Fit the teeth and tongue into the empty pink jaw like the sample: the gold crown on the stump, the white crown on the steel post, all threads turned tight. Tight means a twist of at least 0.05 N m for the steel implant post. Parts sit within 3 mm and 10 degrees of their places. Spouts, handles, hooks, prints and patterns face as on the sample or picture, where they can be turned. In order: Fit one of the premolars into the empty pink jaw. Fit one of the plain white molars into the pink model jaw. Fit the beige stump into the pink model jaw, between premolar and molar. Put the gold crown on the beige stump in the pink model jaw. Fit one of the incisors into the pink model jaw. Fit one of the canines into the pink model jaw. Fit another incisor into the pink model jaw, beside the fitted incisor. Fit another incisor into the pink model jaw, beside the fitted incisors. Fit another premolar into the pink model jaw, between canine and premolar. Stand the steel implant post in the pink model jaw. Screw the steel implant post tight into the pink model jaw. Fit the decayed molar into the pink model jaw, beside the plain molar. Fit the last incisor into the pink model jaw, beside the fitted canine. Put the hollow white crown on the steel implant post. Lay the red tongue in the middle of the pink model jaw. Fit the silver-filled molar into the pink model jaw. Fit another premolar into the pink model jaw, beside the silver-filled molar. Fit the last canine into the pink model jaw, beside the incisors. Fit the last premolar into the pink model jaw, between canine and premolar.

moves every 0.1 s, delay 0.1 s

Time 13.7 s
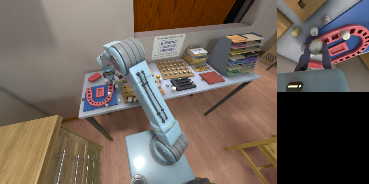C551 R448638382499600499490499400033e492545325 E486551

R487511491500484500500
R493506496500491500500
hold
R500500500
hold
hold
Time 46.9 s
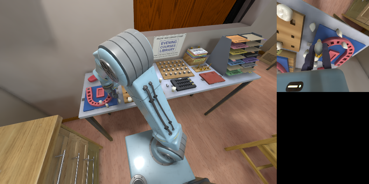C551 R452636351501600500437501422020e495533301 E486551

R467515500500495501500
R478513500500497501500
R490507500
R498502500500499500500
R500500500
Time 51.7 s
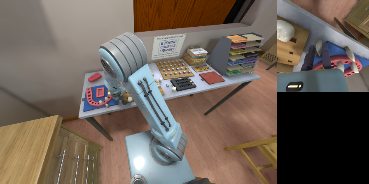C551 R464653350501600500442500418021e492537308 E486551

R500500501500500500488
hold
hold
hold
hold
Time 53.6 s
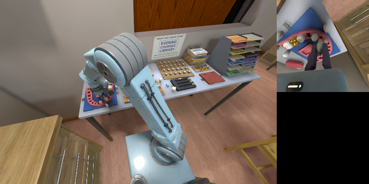C551 R437634345501600500490500401014e491535302 E486551

R471516495500484501500
R484520498500491501500
R494518499
R500511500500500500500
hold
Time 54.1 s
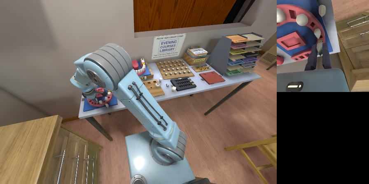C551 R426641343500600500511500401014e482541305 E486551

hold
R500500500
hold
R500502500
R500503500500501499500
R500506500
R500507500
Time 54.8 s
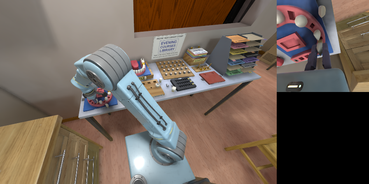C551 R426642343501600500510500400014e481542305 E486551

R501509500
R500511500
R500512500
R500512500
R500512500
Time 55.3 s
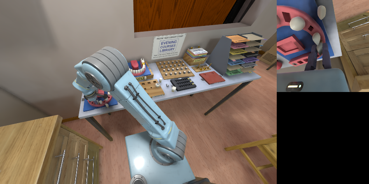C551 R427647343501600500510500400014e479544306 E486551

R500511500
R500507500
hold
R500506500499500500500
hold
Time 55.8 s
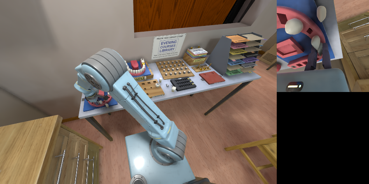C551 R426650343501600500510500400014e478546307 E486551

hold
R500504500
R500502500500500500510
R500501498500500500507
R500500498
R500499498
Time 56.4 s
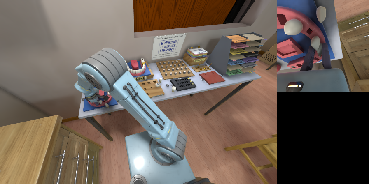C551 R427650343500600500509500400024e478545307 E486551

R500498499
R500489499
R502480499
R510476498500504500500
R520479497500509500500
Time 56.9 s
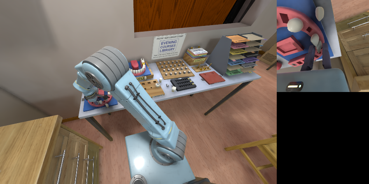C551 R427646342500600500509500400021e480543306 E486551

R529490495500513500500
R532502494500514500500
R527510495499513500500
R519512497499509500500
R510509498
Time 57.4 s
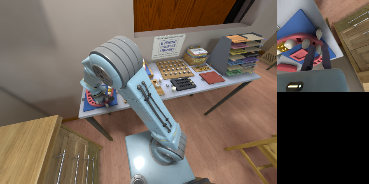C551 R440642340500600500488500401021e489536302 E486551

hold
hold
hold
R499503500501501500500
R499507500501502499500
R499511500
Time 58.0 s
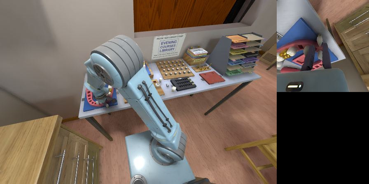C551 R443645339500600500484500401021e489536302 E486551

R499513501
R500514500
R500514500
R500510501
R501506502
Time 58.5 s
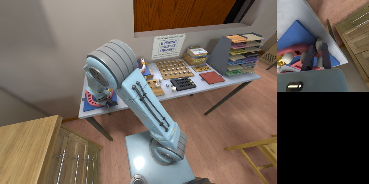C551 R443652339501600500483500402021e485539304 E486551

hold
hold
R499500500500500501488
hold
R500500500500500500500
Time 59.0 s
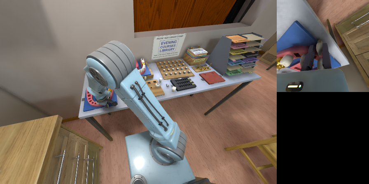C551 R443653339500600500483500402021e484540305 E486551

hold
hold
R500500500500500500495
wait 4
R500491501
R498481501
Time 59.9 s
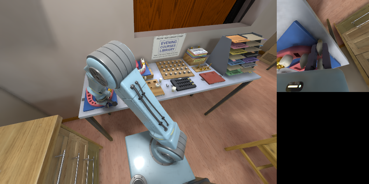C551 R443653339500600500483500402014e484540305 E486551

R492471501e507491489
R485465502
R477464503
R473470505
R466482506
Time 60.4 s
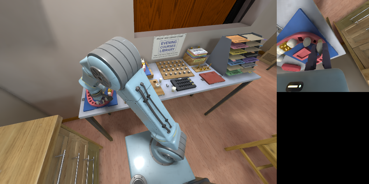C551 R437638341500600500483500402014e488536301 E486551

R463497506
R470511505
R481519503
R491519501
R497516501
